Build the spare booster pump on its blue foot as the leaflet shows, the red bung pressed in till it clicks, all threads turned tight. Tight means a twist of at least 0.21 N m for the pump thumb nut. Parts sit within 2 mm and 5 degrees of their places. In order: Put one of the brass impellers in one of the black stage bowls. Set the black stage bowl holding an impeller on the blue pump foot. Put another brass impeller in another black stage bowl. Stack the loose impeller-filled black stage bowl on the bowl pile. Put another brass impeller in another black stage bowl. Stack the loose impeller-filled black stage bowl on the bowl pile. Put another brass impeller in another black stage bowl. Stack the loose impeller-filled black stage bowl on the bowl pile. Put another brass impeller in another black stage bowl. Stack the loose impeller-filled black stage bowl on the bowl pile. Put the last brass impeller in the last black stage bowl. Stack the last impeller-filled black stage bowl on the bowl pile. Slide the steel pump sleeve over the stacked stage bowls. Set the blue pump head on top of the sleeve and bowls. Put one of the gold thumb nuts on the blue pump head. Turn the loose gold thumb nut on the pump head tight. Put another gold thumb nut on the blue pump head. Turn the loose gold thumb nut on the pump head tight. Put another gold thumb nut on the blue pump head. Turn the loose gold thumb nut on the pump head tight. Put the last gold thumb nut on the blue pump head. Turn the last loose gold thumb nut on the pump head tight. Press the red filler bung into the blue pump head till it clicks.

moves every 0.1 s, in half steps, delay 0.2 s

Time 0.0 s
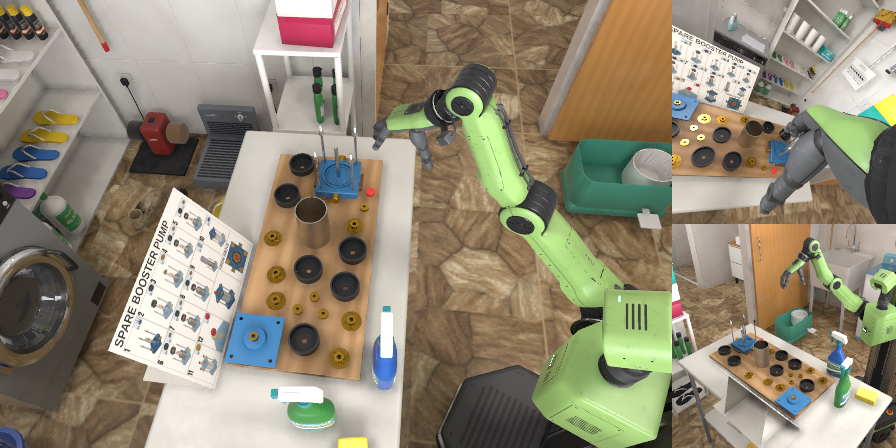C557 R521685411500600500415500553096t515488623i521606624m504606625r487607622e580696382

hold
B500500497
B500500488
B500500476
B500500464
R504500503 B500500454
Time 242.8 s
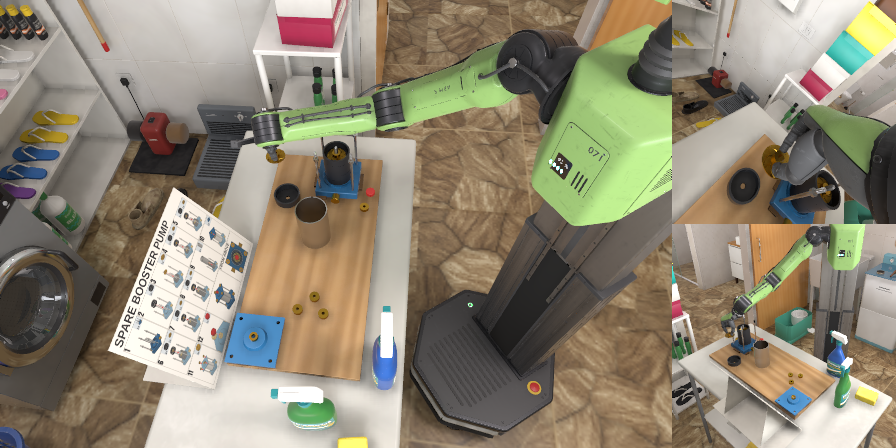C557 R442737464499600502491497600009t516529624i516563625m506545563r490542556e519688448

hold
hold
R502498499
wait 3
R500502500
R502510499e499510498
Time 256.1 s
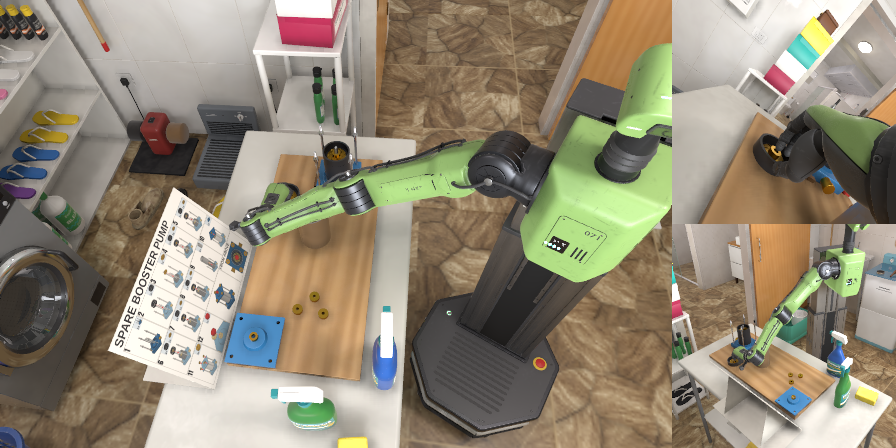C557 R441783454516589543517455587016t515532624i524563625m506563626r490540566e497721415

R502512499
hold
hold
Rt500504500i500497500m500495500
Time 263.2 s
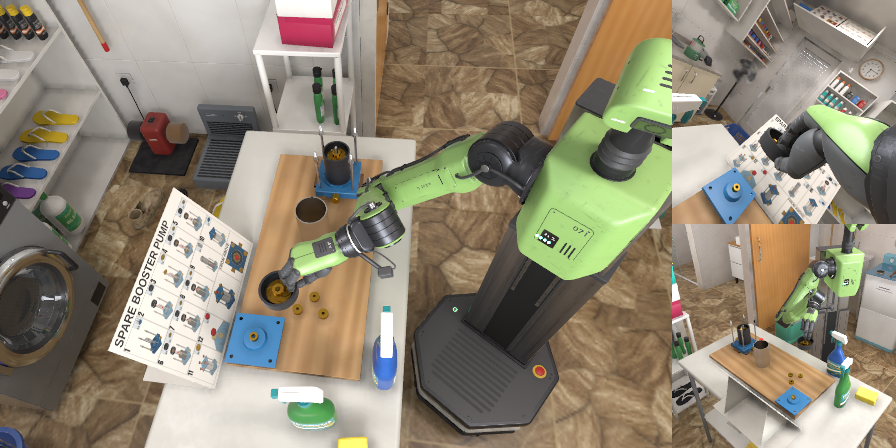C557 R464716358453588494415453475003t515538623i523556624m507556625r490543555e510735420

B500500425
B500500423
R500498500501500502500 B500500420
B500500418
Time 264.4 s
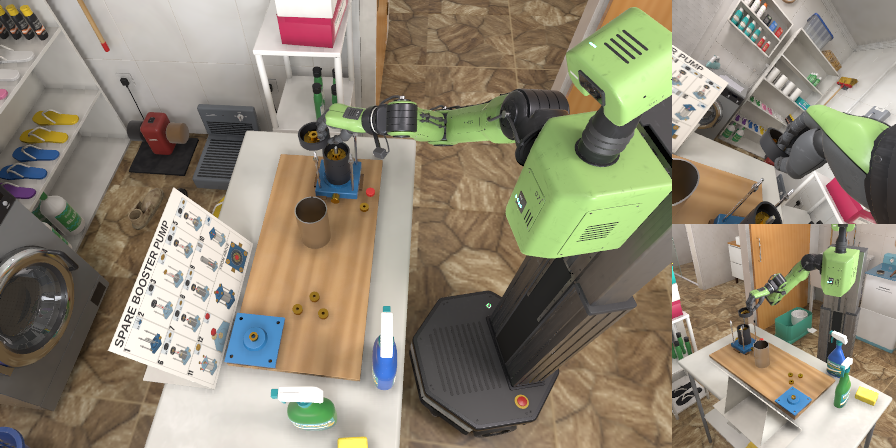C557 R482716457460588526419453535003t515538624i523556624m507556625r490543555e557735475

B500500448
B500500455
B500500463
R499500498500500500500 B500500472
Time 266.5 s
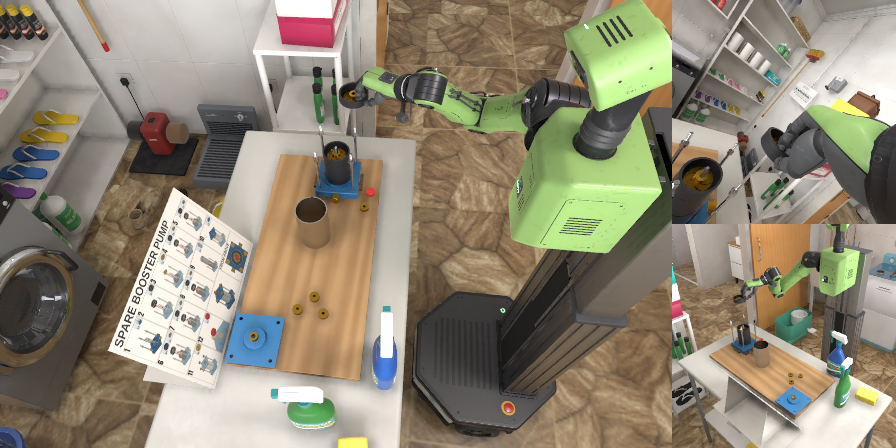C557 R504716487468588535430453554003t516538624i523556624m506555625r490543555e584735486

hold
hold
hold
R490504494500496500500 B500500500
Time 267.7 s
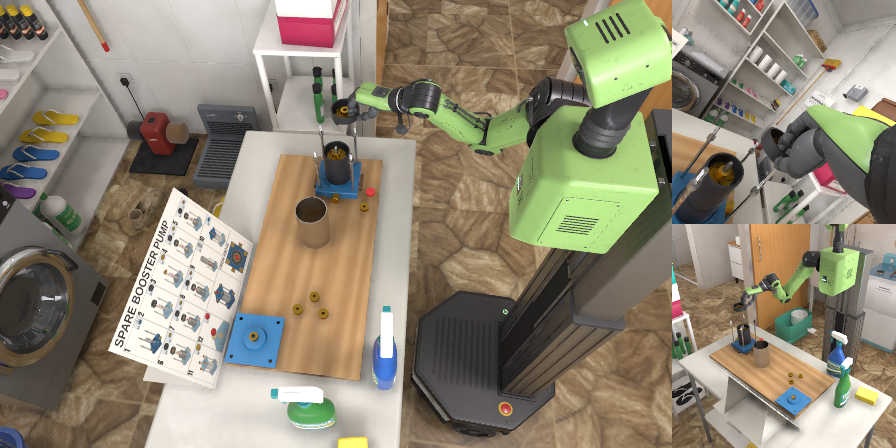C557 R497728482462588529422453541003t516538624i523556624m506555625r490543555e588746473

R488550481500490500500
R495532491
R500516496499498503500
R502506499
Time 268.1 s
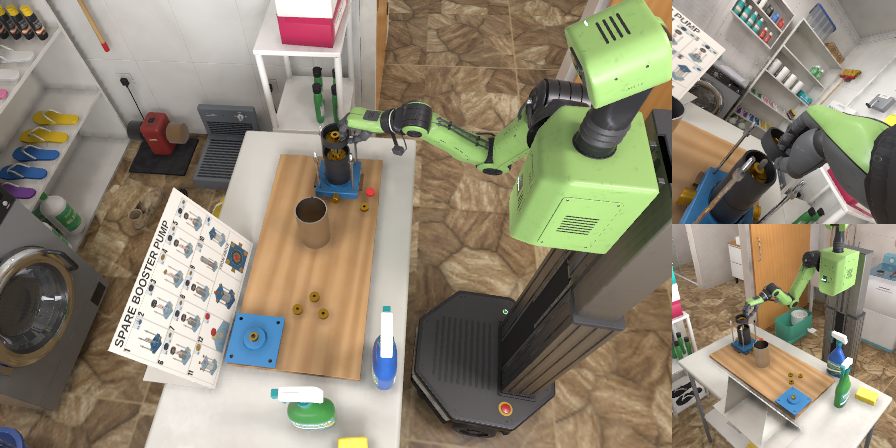C557 R491741475459588524417453530003t516538624i523556624m506555625r490543555e592752463

R500502500500500500500
R500500500
hold
hold
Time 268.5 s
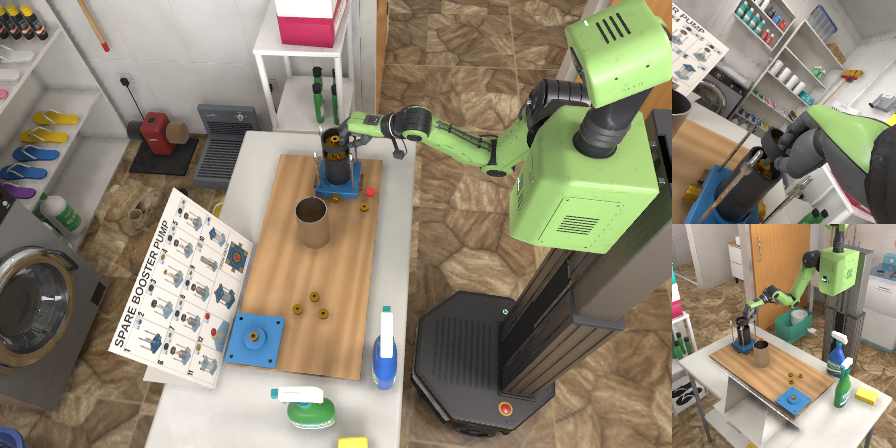C557 R491743474458588523417453529003t516538624i523556624m506555625r490543555e594752462

R502496499
R502486499t500510497m500495498e500488500
R500472500e500472500
R500458500e500460500
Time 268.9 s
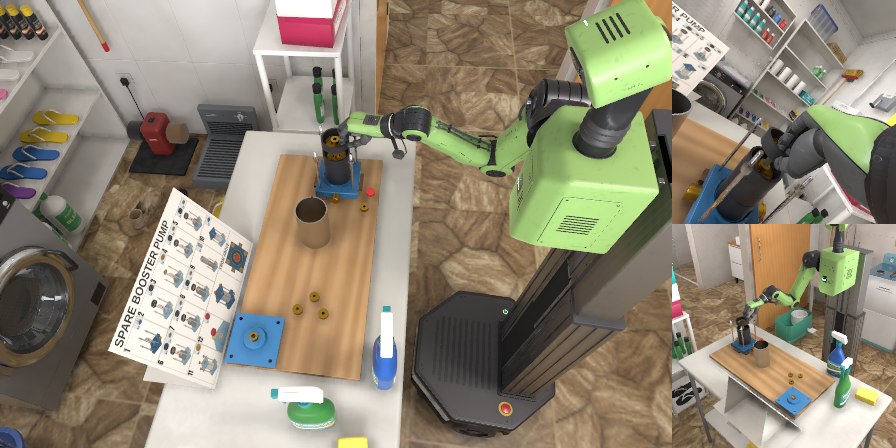C557 R491743474459588523417453529003t516538624i523556624m506555625r490543555e594752462

R500448500e496456502
R500446500e495454503
R500450500e498456501
R500452500e498456501
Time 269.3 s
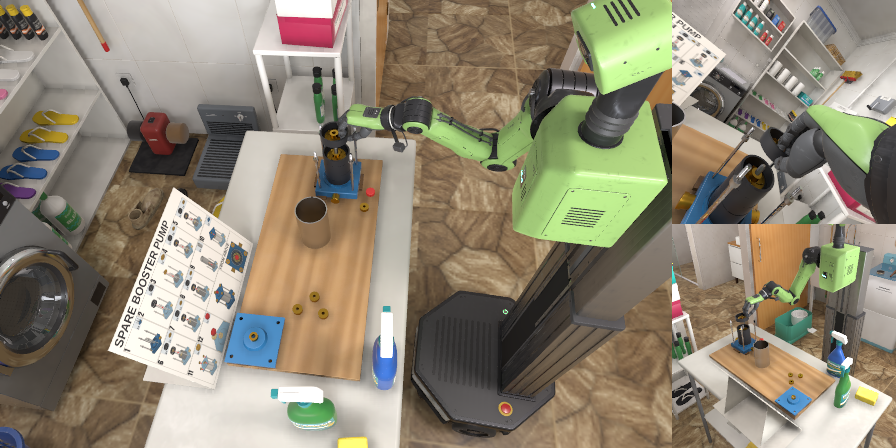C557 R491734474458588523417453530003t515538624i523556624m507555625r490543555e593742462

R500454500e501456502
R500454500e501456502
R500456500e501456502
R500454500e501456502
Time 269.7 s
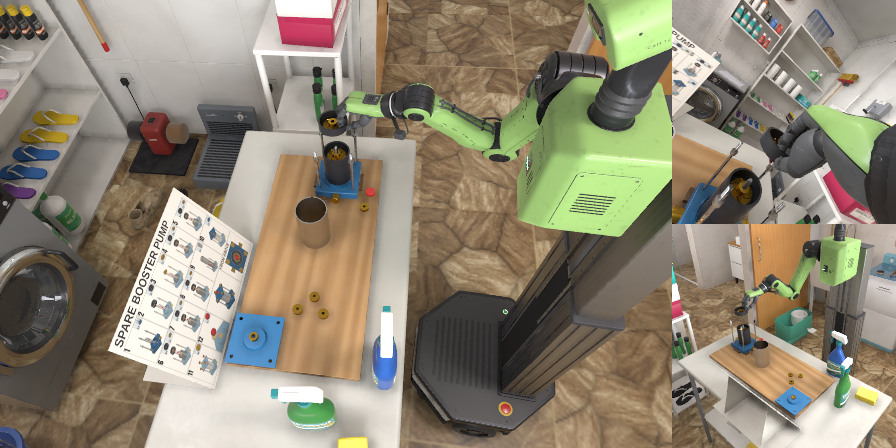C557 R491725474458588523417453529003t515538624i523556624m507555625r490543555e593735462

R500454500e501456502
R502454499e501456502
R502462499e505458502
R501476502e509466500
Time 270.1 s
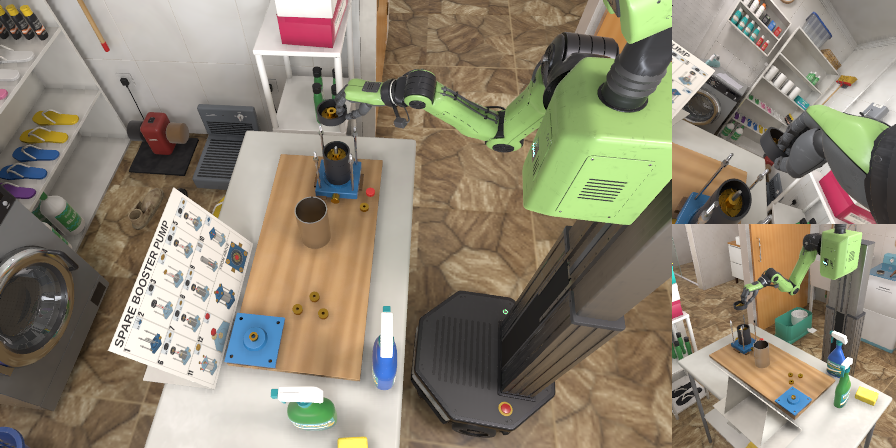C557 R491715474458588523417453530003t515538624i523556624m507555625r490543555e593725462

hold
R500498500
hold
hold
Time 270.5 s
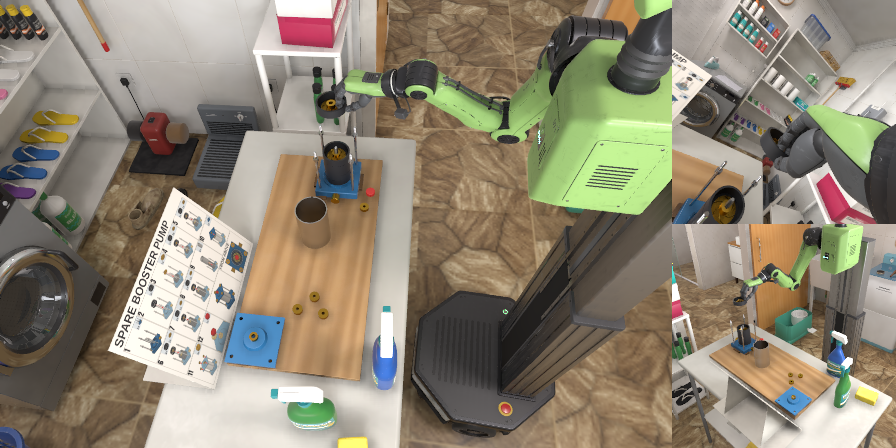C557 R491710474458588523417453529003t515538624i523556624m507555625r490543555e594719462

hold
R498510501
R496524502500498500500
R492544502503496501500
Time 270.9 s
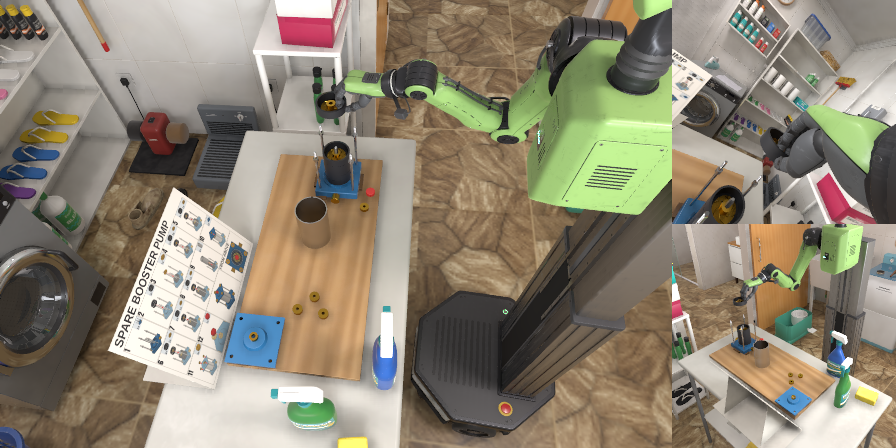C557 R491710474458588523417453529003t515538624i523556624m507555625r490543555e594719462

R490558503503494501500
R495576503502492499500
R499586503502492499500
R505586502501492502500
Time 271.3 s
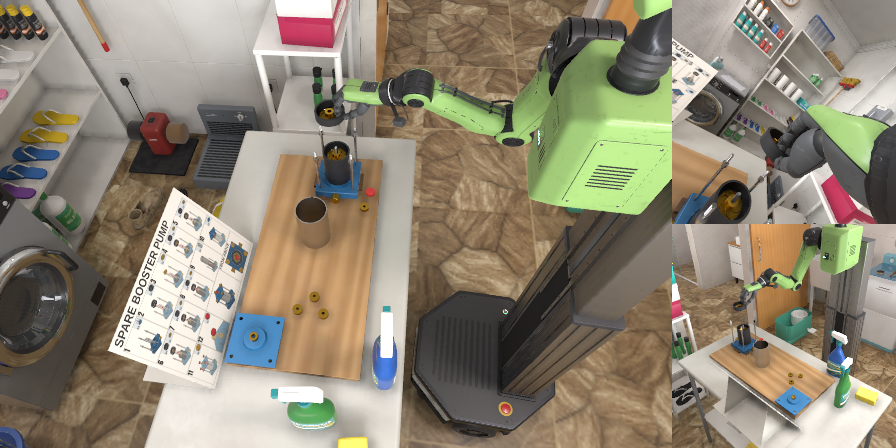C557 R489721475458588522416453526003t515538624i523556624m507555625r490543555e599720459

R509576500501494502500i500496499m499493497
R509560500500496500500
R508542498500496500500
R505524497
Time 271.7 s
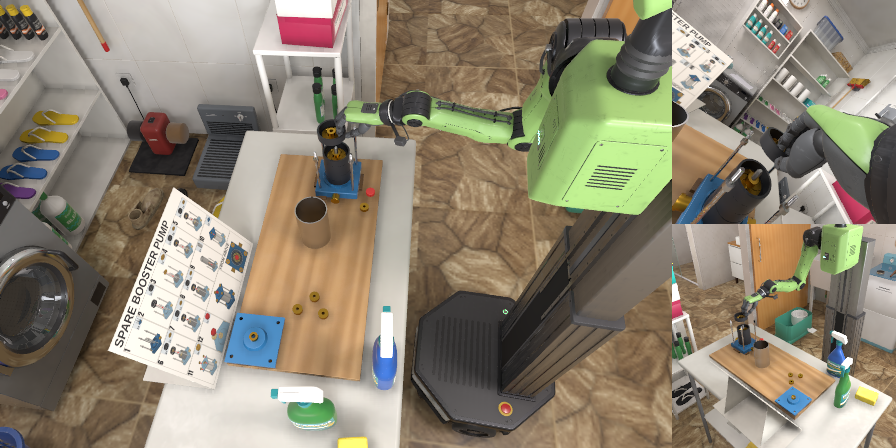C557 R490737475457588521414453521003t515538624i523556624m507555625r490543555e604721457

R504512498
hold
R500500500
hold
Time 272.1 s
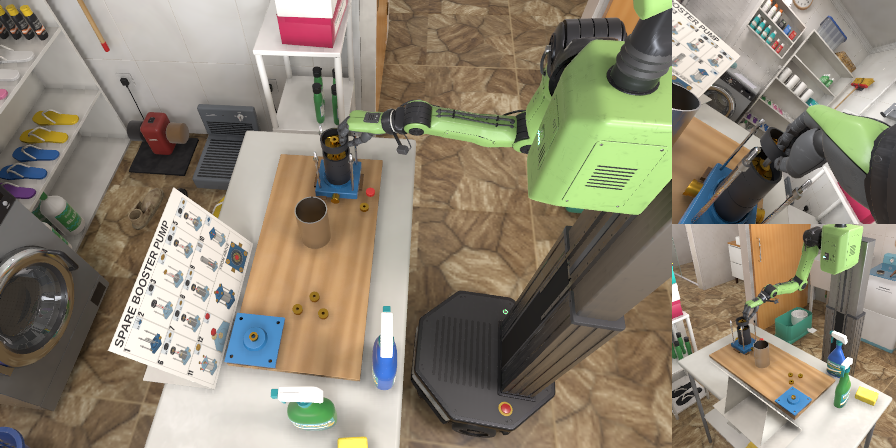C557 R491743475457588520414453520003t515538624i523556625m506555625r490543555e606721455

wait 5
R501498502
hold
hold
hold
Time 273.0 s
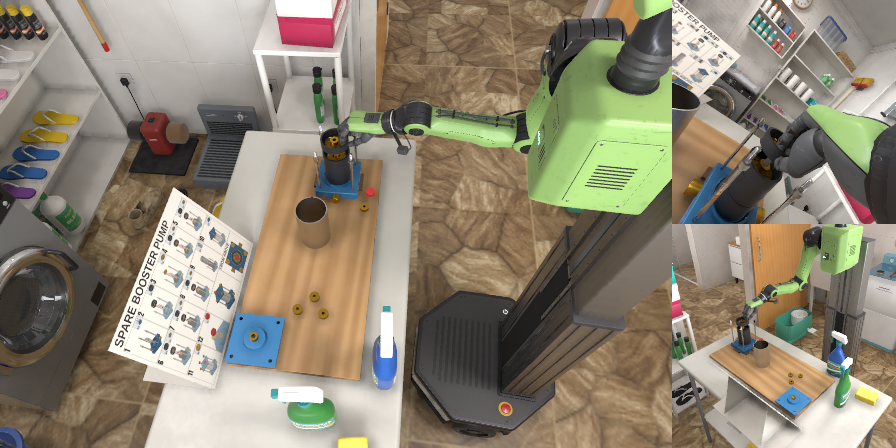C557 R491744475457588520414453520003t515538624i523556625m506555625r490543555e606721455

R502506499
R503514501499500503500
R503518501
R503514501
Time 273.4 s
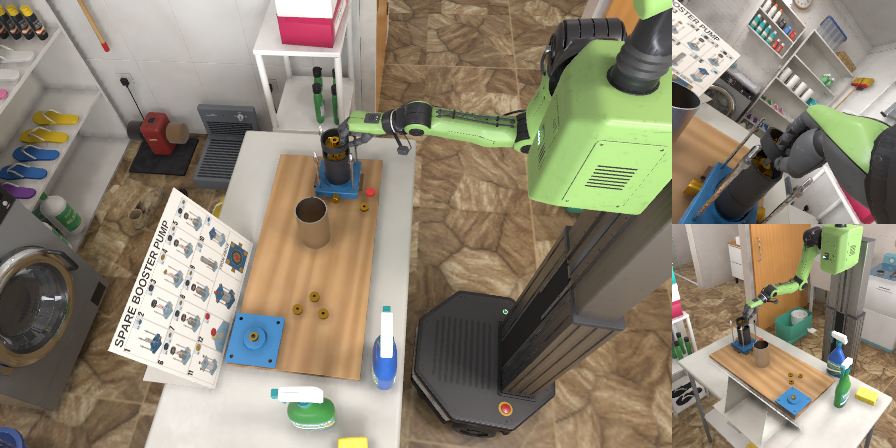C557 R492745475456588520414453520003t515538624i523556625m506555625r490543555e606721455

R502514499501498502500
R500514500
R500512500500500500500
R500508500
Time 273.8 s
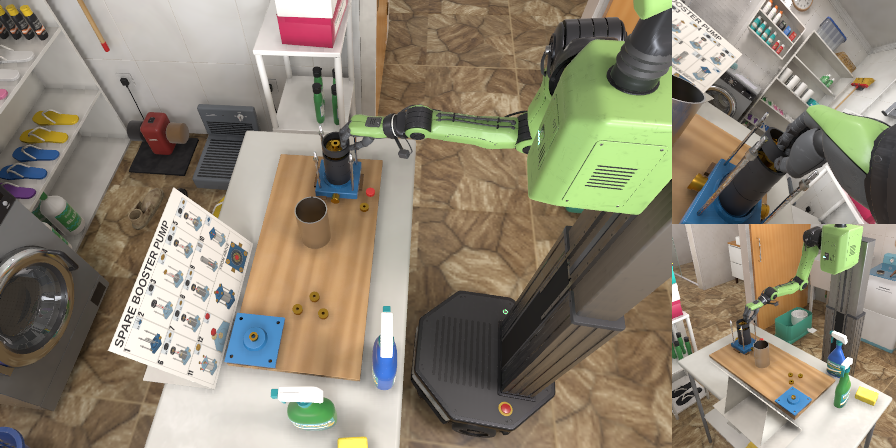C557 R492748475455587520415452519003t515538624i523556625m506555625r490543555e607721455

hold
hold
hold
R500504500
R498510501
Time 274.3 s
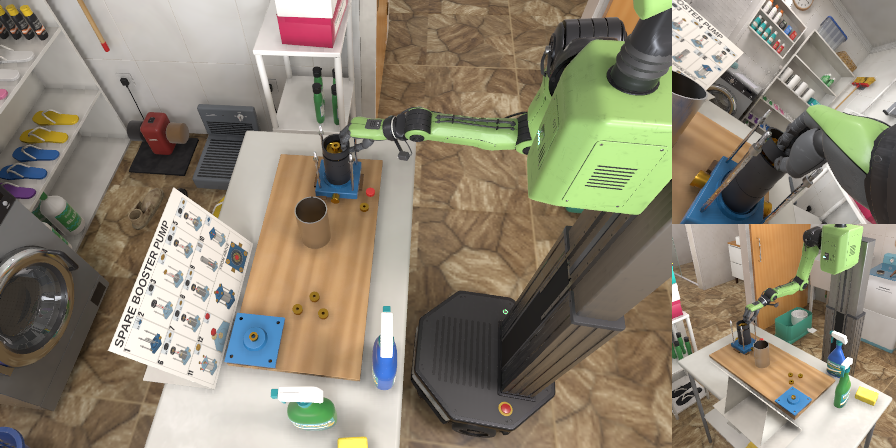C557 R492750475455587519414452519003t515538624i523556625m506555625r490543555e607721454

R498508501
R498504501
R500502500
hold
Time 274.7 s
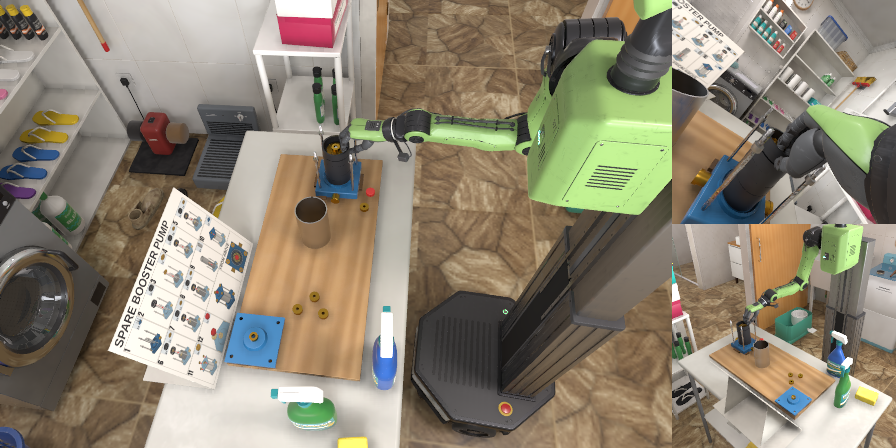C557 R492751476455587519414452519003t515538624i523556625m506555625r490543555e607722454

hold
Rt500505498i500498499m500497498
Rt500499500i500499500m500499500
Rt500499500i500502500m500502500
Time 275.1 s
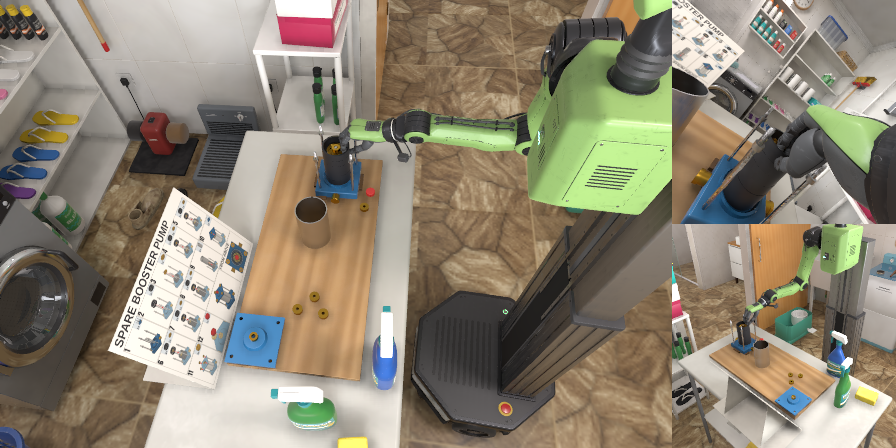C557 R492752476455587519414452519003t515538624i523556625m506555625r490543555e607722454

Rt500498500i500503500m500503500
Rt500498500i500504500m500503500
R500500500t500498500
Ri500501500m500502500r500500501
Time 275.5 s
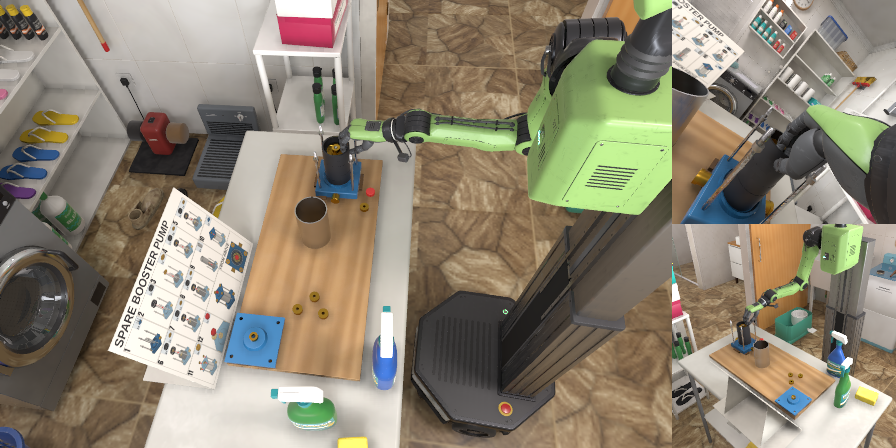C557 R492751476455587519414452519008t515535624i524558625m507558625r490543555e607722454

Rm500503500r500498505
Rt500499500r500497506
Ri500501501r500497507
Rr500499506
hold
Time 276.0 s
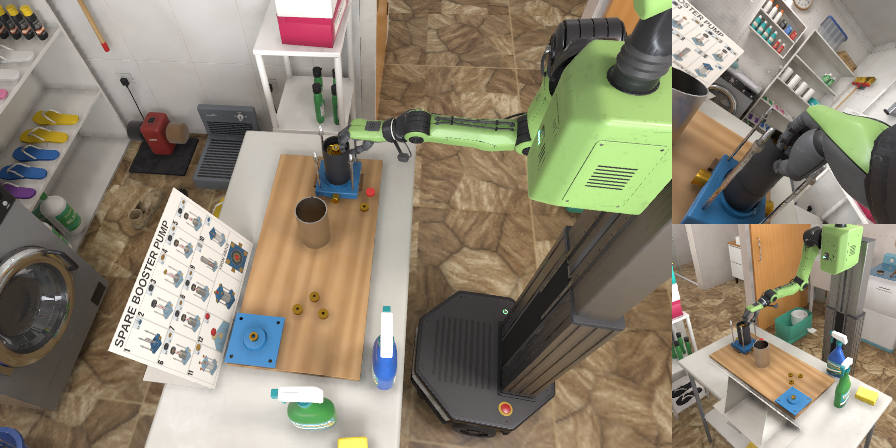C557 R492752476455587519414452519012t515534624i524560625m507561626r490541560e607722454

hold
R497484499501502497500
R494466496
R478456487500504491500
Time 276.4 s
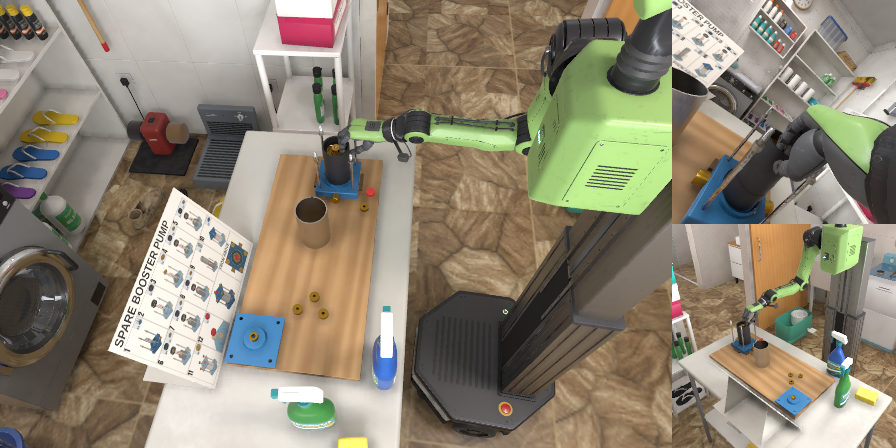C557 R492751476456588519414452519013t515533624i524561626m507561626r490540565e607722454

R458458474499504480500
R444462456498500474500
R439470441496494471500t500496500i500504500m500504500
R441486429495486469500t500488500i500512500m500512500
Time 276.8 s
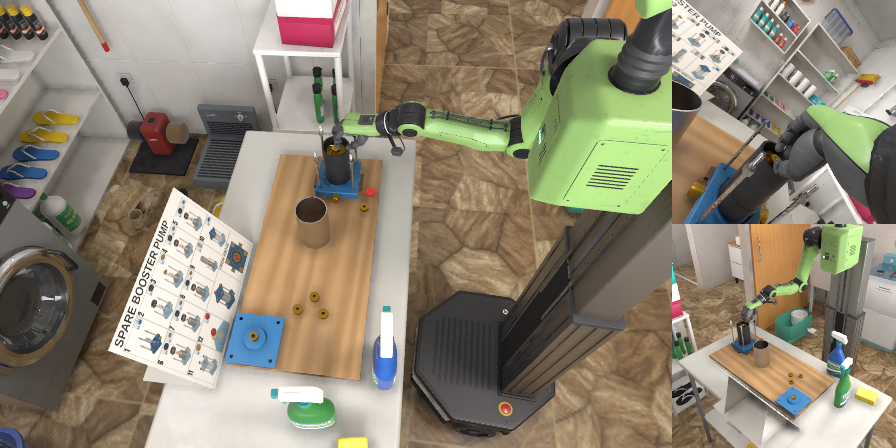C557 R486743472465591520410461521013t515533624i524561626m507561626r490540565e593723449

R448502419494480470500t500480500i500520500m500520500
R451516413494476474500t500475500i500525500m500524500
R456526408495472476500t500473500i500527500m500526500
R458530405495472480500t500476499i500523499m500526499
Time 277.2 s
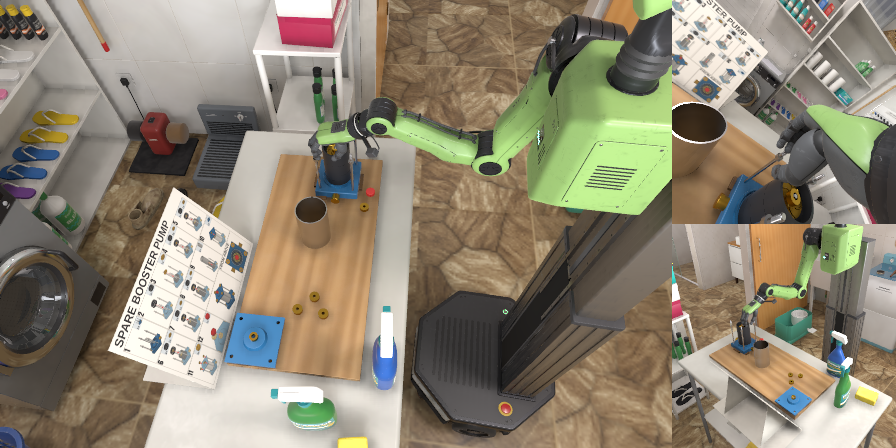C557 R476741458482597515403480514034t515523624i524572626m507572626r490540565e577722439

R464530406495472485500t500482498
R473524420495476487500i500508498
R482516437497482490500t500495499i500504499
R491508460498488496500
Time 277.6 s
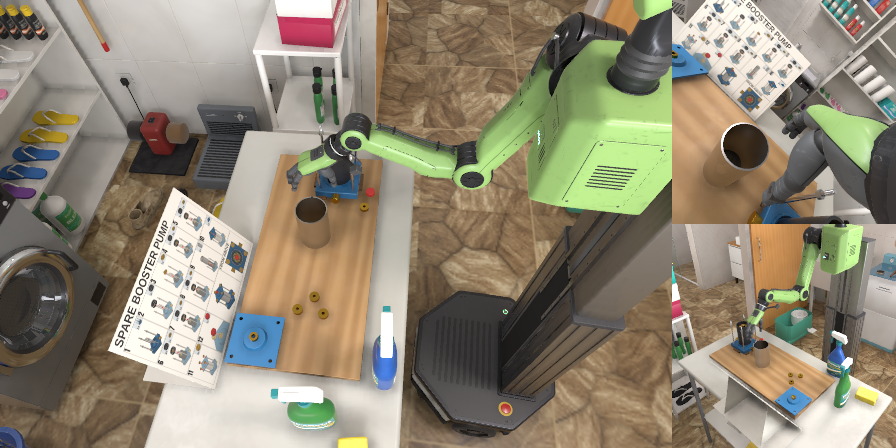C557 R468747439495599509400495494095t515492624i524602625m507604625r490540565e564718427

R496504479499494498500
R499502489
hold
hold
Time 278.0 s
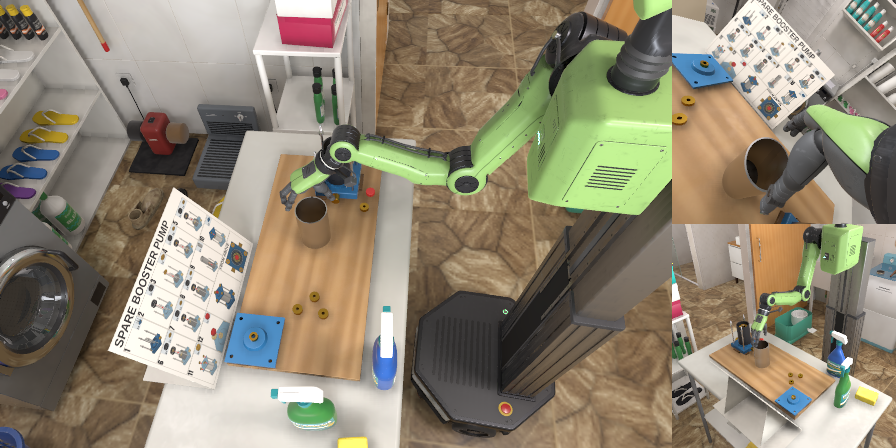C557 R465749429499600507401500484096t515487623i524606624m507606625r490540565e560715422

hold
hold
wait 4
R500520500
R500540500500502500500
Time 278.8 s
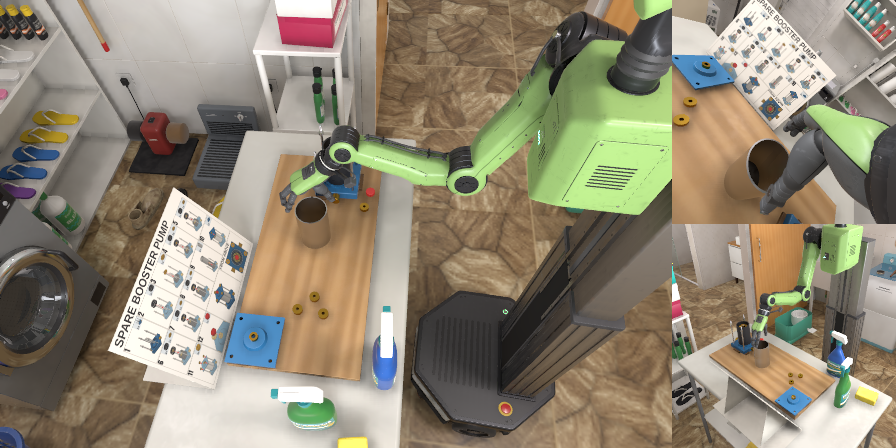C557 R465750429499600507401500484096t515487623i524606624m507606625r490540565e560715422

R502548499
R500542500500502500500
R500530500
R500516500
